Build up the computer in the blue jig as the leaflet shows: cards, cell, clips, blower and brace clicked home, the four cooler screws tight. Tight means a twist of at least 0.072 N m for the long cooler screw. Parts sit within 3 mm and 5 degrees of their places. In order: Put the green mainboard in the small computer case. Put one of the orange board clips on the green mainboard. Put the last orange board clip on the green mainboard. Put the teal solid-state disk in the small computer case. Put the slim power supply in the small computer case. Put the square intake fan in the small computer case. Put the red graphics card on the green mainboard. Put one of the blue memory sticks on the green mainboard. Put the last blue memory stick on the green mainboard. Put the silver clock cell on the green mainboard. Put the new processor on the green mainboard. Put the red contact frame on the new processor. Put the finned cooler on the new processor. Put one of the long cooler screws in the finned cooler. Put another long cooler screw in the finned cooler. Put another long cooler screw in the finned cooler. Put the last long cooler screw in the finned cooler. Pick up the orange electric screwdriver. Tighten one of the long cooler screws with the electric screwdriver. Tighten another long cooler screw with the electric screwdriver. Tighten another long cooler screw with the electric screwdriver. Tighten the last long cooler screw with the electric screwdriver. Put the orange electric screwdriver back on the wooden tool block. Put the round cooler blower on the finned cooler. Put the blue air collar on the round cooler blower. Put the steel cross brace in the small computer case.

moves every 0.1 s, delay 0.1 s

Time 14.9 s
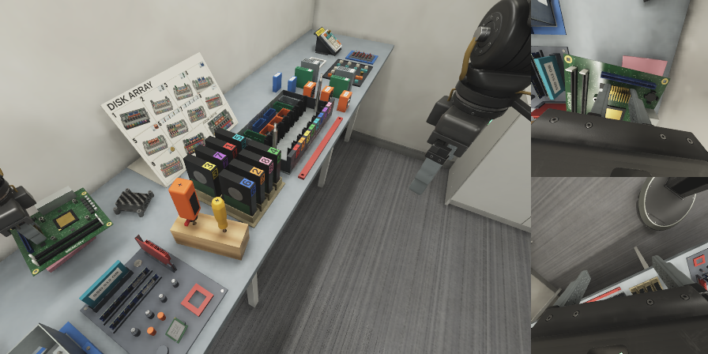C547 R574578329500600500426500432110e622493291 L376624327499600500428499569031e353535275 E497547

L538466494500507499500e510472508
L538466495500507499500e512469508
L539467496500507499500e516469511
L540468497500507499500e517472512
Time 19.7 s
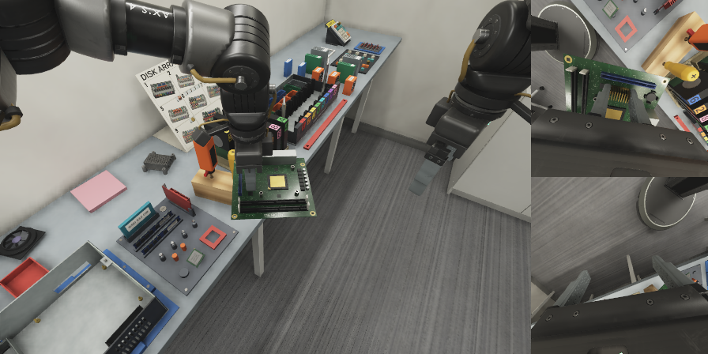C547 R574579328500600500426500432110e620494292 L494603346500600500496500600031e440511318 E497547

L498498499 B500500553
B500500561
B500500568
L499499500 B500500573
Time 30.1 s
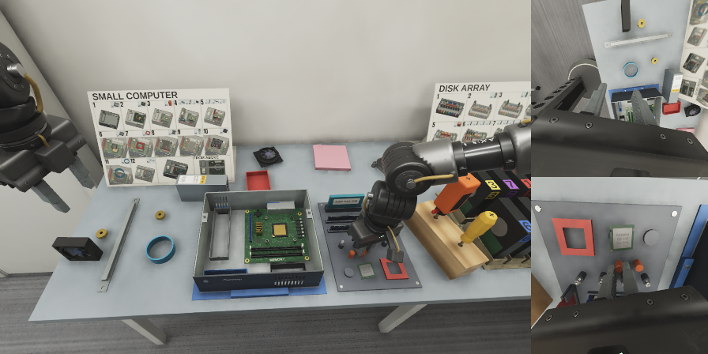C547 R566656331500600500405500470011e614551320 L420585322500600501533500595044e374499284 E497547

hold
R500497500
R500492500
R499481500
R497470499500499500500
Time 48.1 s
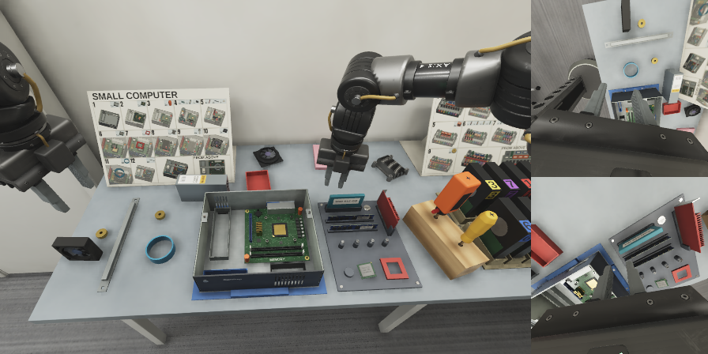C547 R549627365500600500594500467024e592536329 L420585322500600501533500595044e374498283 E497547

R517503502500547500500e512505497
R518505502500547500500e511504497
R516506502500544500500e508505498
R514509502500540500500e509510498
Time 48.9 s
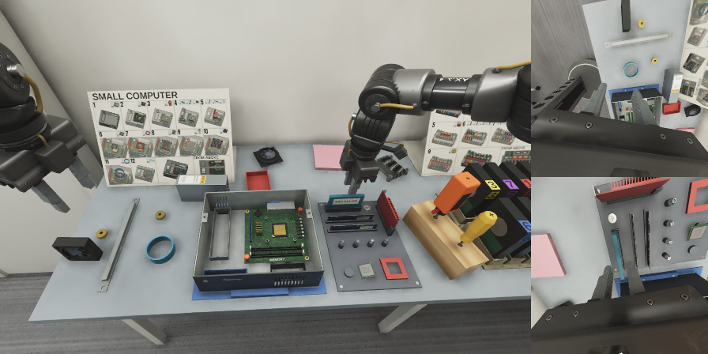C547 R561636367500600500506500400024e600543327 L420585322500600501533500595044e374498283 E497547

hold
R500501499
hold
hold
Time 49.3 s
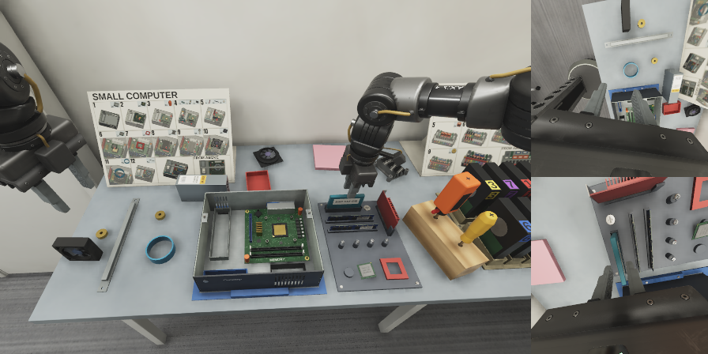C547 R561638367500600500505500400024e600544327 L420585322500600501533500595044e374498283 E497547

hold
R500503500
R500508500500501500500
R499515500
R499518501
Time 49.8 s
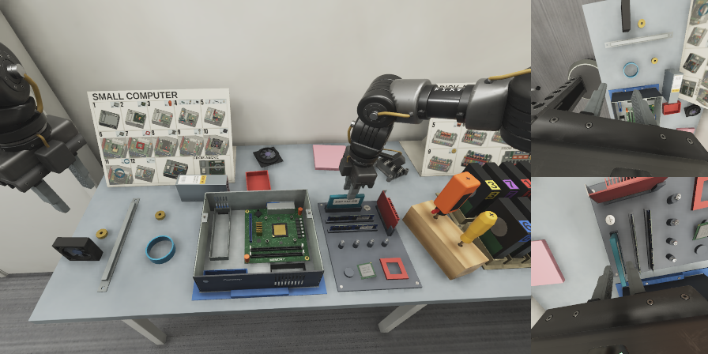C547 R561640367500600500504500400024e599547327 L420585322500600501533500595044e374498284 E497547

R500516500
R500511500
hold
hold
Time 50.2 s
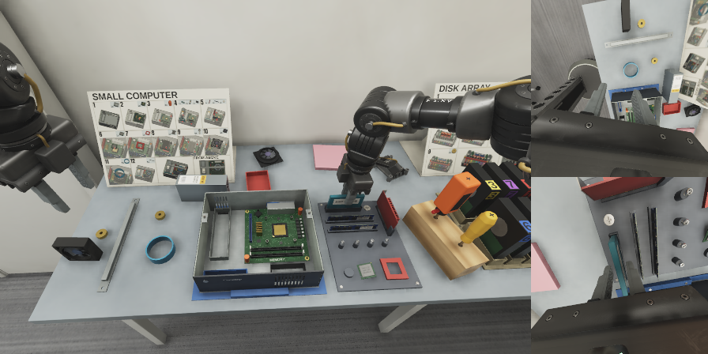C547 R561646367500600500504500400024e598550327 L420586322500600501533500595044e374498283 E497547

R500500500
R500500500500500500476
hold
hold
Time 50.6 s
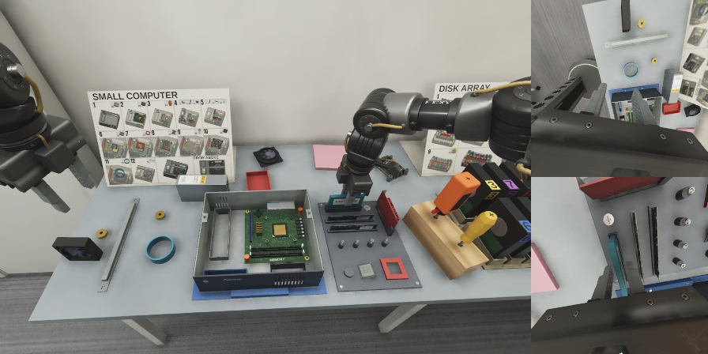C547 R561647367500600500504500400023e598550327 L420585322500600501533500595044e374498283 E497547

hold
hold
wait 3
R500496500
R500490500
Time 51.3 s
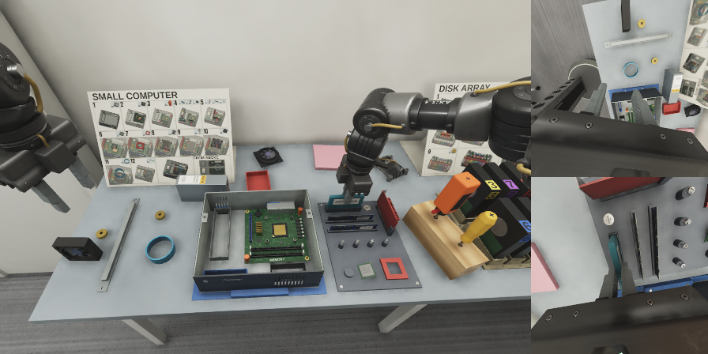C547 R561646367500600500504500400008e598550327 L420586322500600501533500595044e374498283 E497547

R500477500
R498466498
R490457493e500470498
R481455488e494461498
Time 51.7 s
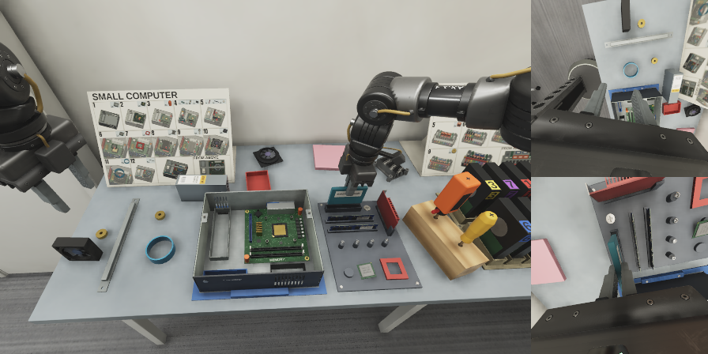C547 R559633366500600500504500400008e599541326 L420585322500600500533500595044e374498283 E497547

R474456484e487461499
R469460481e485463498
R463470477e480471500
R458481473
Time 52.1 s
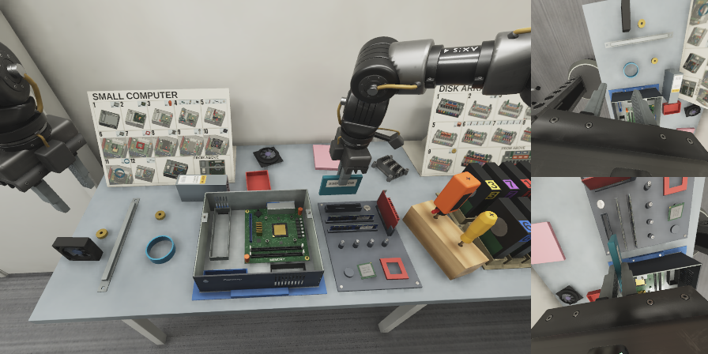C547 R546617359500600501504501400008e594526326 L420586322500600501533500595044e374498284 E497547

R454491471
R452497471
R452503471e463497506
R451507470e457494504
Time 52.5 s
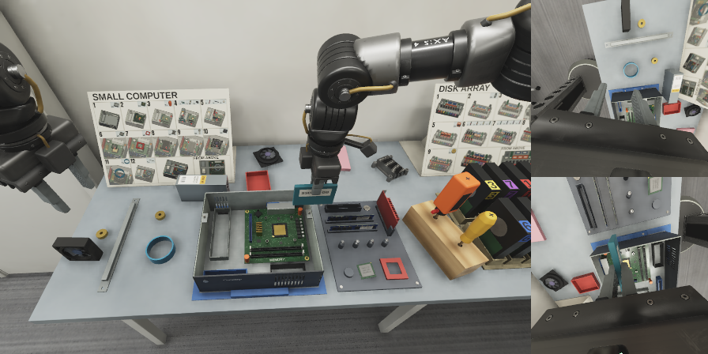C547 R529615348500600500504500400008e584525328 L420586322500600500533500595044e374499284 E497547

R452510470e456498503
R453512470e457506503
R453513470e455511502
R453514471e454513500
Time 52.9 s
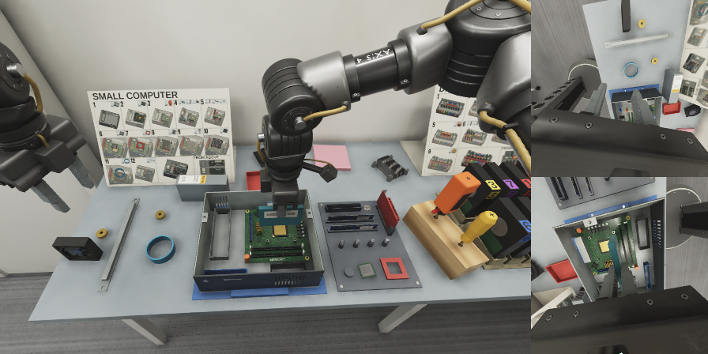C547 R506620334500600500504500400008e561525330 L420585322500600501533500595044e374498283 E497547

R453515471e454514498
R454516471e453515495
R456517473e453516492
R460519475e458517491
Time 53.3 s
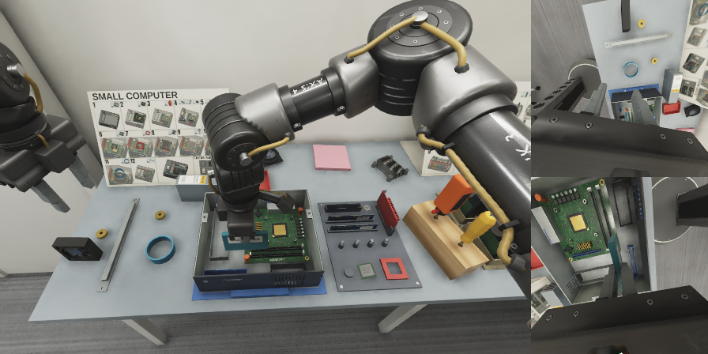C547 R488626323500600500504500400008e546530329 L420585322500600501533500595044e374498283 E497547

R472520482
R484521489
R493517496
R499511499e499513501
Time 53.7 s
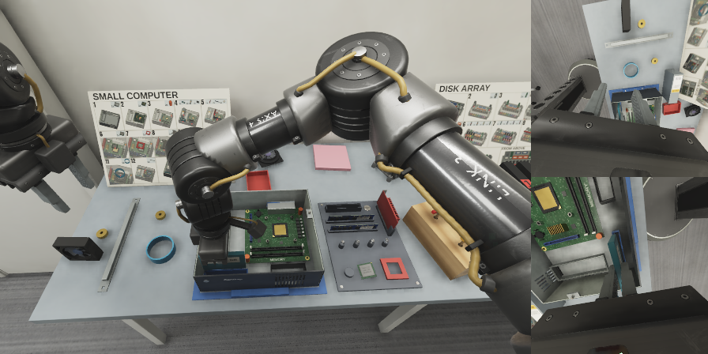C547 R477635316500600500504500400008e531539326 L420586322500600501533500595044e374498283 E497547

R501505500e501509501
hold
R500499500
hold
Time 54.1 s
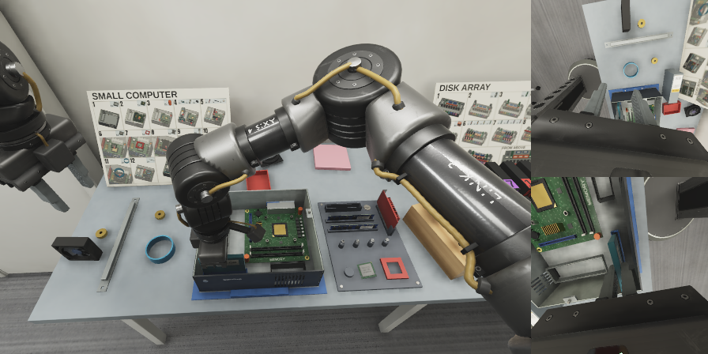C547 R477636316500600500504500400008e531541326 L420585322500600501533500595044e374498283 E497547

hold
hold
R501503499500501500500
R501506499
R500508499
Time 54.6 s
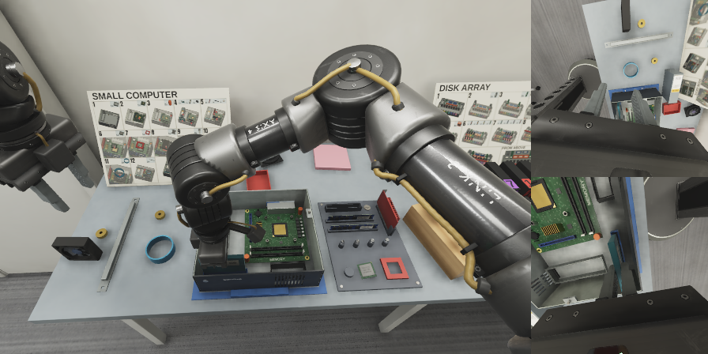C547 R477638316500600500503500400008e531542326 L420585322500600501533500595044e374498283 E497547

R500509499
R500508499
R500506500
hold
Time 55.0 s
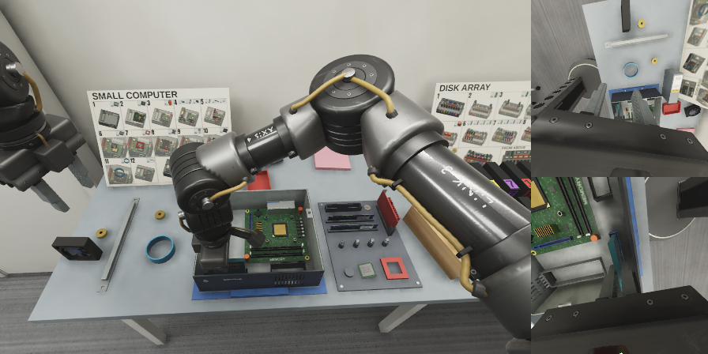C547 R477641316500600500503500400008e531544326 L420585322500600501533500595044e374498283 E497547

hold
hold
R500502500
R500504500
R500508500
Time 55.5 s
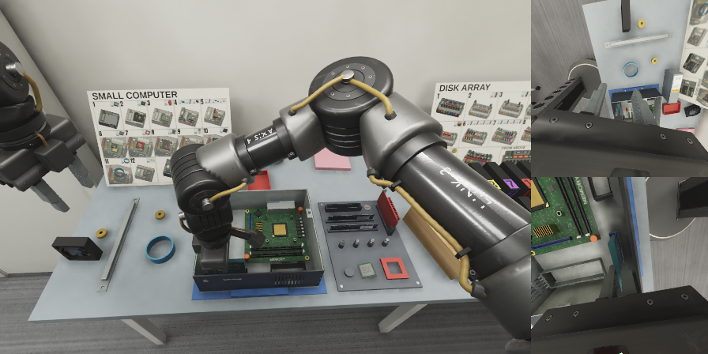C547 R477642316500600500503500400008e531545326 L420585322500600501533500595044e374498283 E497547

R500510500
R500509500
R500506500
hold
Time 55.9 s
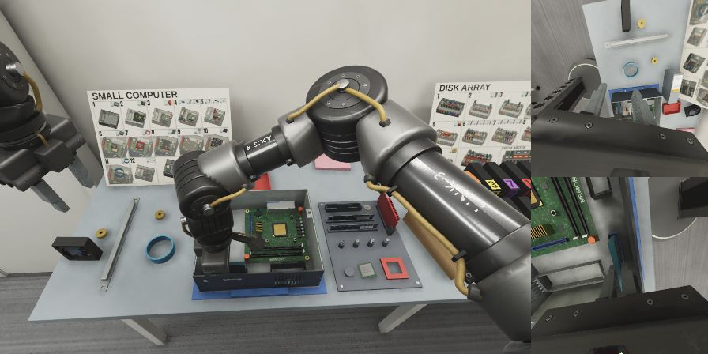C547 R477645316500600500503500400008e530548326 L420585322500600501533500595044e374498283 E497547

hold
R500501500500500500510
R500500500500500500509
hold
hold
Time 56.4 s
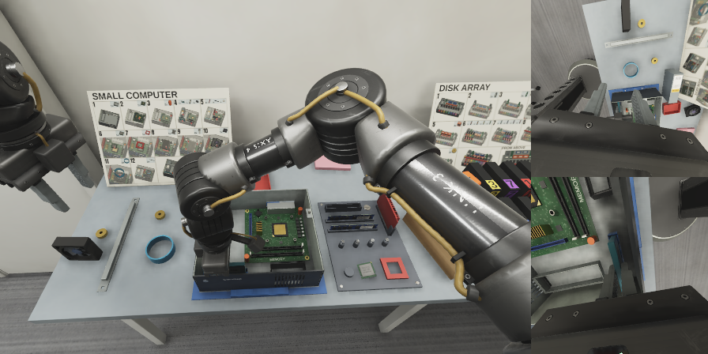C547 R477646316500600500503500400008e530548326 L420585322500600501533500595044e374498283 E497547

hold
R501497499 L502501502
R501492499 L504504507500499500516
R500482500 L508510516500497500500
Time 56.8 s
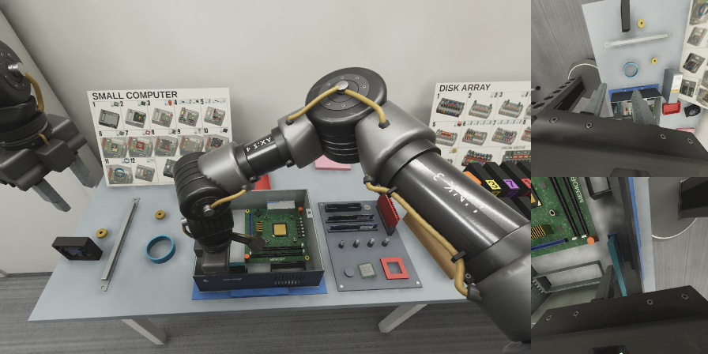C547 R478645316500600500503500400017e530547326 L420586323500600501532500595044e375499285 E497547

R502474501500498501500 L512516526500496500500
R513472503500492500500 L516522534500495500500
R525472504499485500500 L520526540500494500500
R536472505499479500500e534470507 L522528542500494500500e531515536
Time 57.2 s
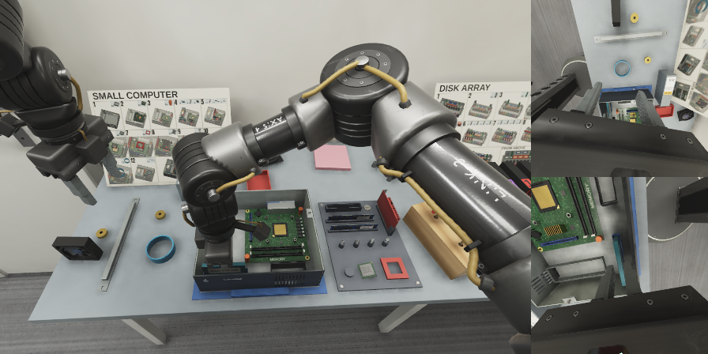C547 R483633317500600500515500401017e537538328 L427595337500600500525500597060e384504297 E497547

R543472506500474500500e540468506 L521528542500494500500
R548472506500471500500e545469504 L521528542501494500500
R548473506500471500500 L521528542501493500500
R548474506500471500500 L520528542501493500500
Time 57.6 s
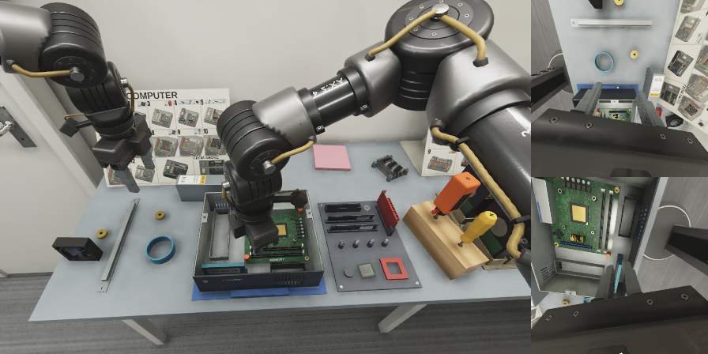C547 R501622319499600500552500415017e556526330 L435607354500600499516501599060e398512312 E497547

R549474506500470499500 L520529542501494500500e534533527
R549475507500470499500 L520529541501494500500e535537525
R550475507500469499500 L519530540501494500500
R549475506499470500500 L518531538501494500500
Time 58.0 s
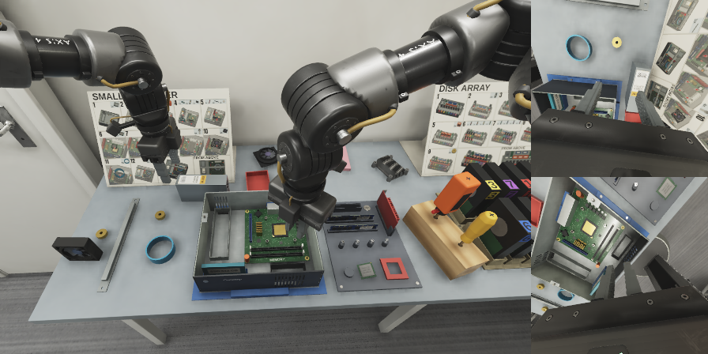C547 R523611322500600500584500446017e578515326 L444620371500600499507501600060e415527322 E497547

R549475506499470500500 L517531535501495500500
R549476506500470500500e550482478 L512530524501497500500e533537509
R549476506500470499500e548483475 L506527514501498500500
R548475506500469499500e547486472 L501519506
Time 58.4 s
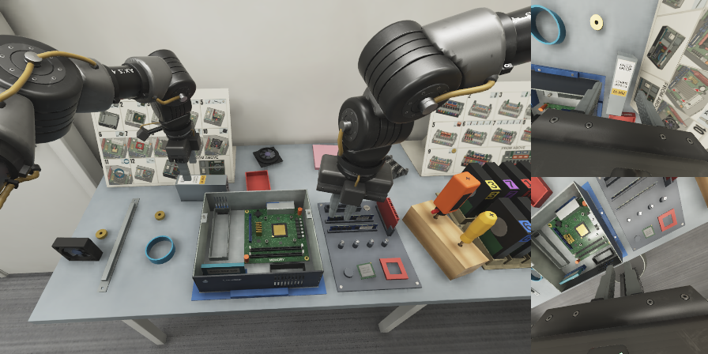C547 R541602324499600500598501482017e595510319 L449631382500600499502501600060e427538326 E497547

R548476506500469499500e545490470 L500510502
R549476506500470500500e542490468 L500504500
R548477506500471500500e535486466
R542480506500474499500e526486470
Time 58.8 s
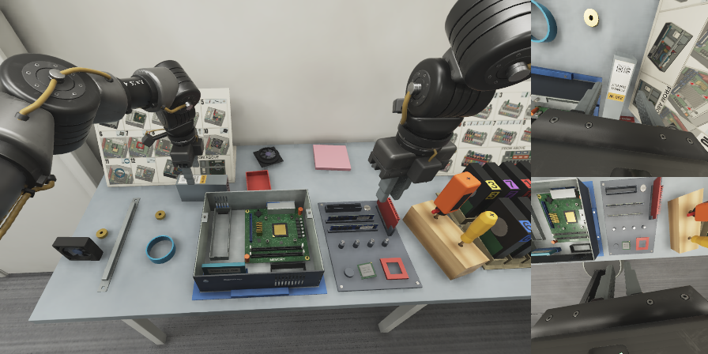C547 R562591327499600500597501526017e615505307 L449636383500600500501500600060e430544327 E497547

R532485504500479499500e519493477
R520490503500486499500e512498487
R510495502500493500500e506500494
R504498501500497500500
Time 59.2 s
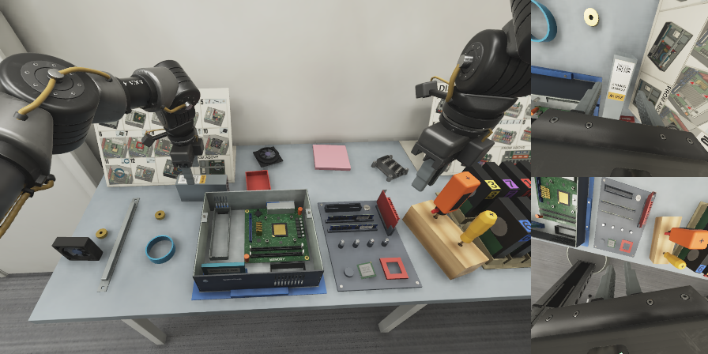C547 R574586328500600500586501551017e625502296 L449635383500600500501500600060e430544327 E497547

hold
R500500500
hold
hold
hold
